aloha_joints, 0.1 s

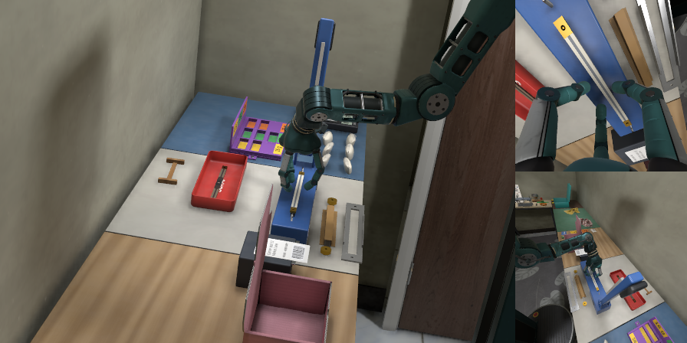R joints -19 16 75 -39 -85 -101, 476 64 107, -4 -1 -100, -51 86 1, 39, tips 0 -28 152, 24 14 153, -24 14 152. Torso joints 833. Base. Camera 356 1818 938, 11 -90 -42, -98 -17 11
[-0.332, 0.280, 1.308, -0.679, -1.484, -1.771, 0.27, 0.000, -0.028, 0.152, 0.024, 0.014, 0.153, -0.024, 0.014, 0.152, 0.833, 0.000, 0.000, 0.000]

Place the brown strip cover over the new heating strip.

[-0.338, 0.227, 1.429, -0.671, -1.530, -1.799, 0.27, 0.000, -0.028, 0.152, 0.024, 0.014, 0.153, -0.024, 0.014, 0.152, 0.833, 0.000, 0.000, 0.000]
